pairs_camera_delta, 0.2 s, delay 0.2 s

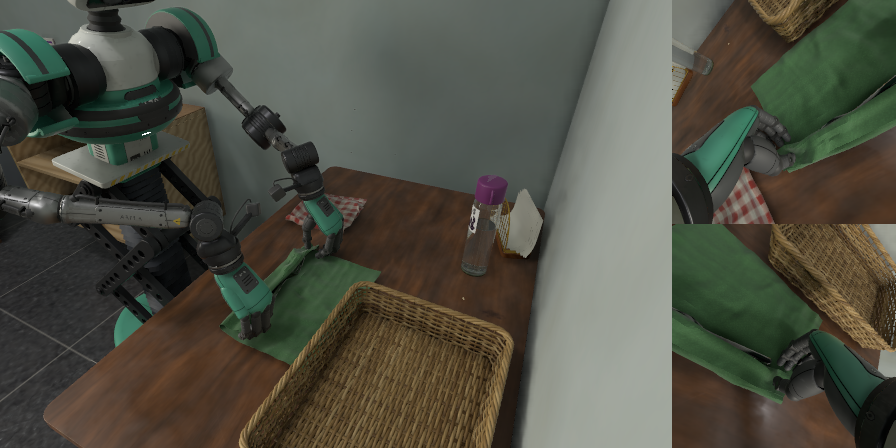R -166 177 761, -28 70 66, 83 52 -20, 17, tips 15 31 124, 21 63 125, 4 63 125, -13 63 122, -27 65 109. L -50 58 936, -28 69 67, -83 -52 19, 17, tips 15 -30 125, 21 -63 125, 4 -63 126, -13 -62 122, -28 -64 109. Base. Camera 589, -2 -83 -55

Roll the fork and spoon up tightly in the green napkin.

R: position x=+18 y=-4 z=-14 rotation rx=-4.1 ry=+4.5 rz=-6.6 grip=-1 thumb thumb_x=+0 thumb_y=+1 thumb_z=+0 index index_x=+0 index_y=+1 index_z=+0 middle middle_x=+0 middle_y=-1 middle_z=+0 ring ring_x=+0 ring_y=+0 ring_z=+0 little little_x=+0 little_y=+0 little_z=+0 | L: position x=+18 y=-4 z=-14 rotation rx=-4.8 ry=+4.7 rz=-6.8 grip=-1 thumb thumb_x=+0 thumb_y=-1 thumb_z=+0 index index_x=+0 index_y=+0 index_z=+0 middle middle_x=+0 middle_y=+0 middle_z=+0 ring ring_x=+0 ring_y=+0 ring_z=+0 little little_x=+0 little_y=+0 little_z=+0 | base forward=+0 left=+0 turn_left=+0.0
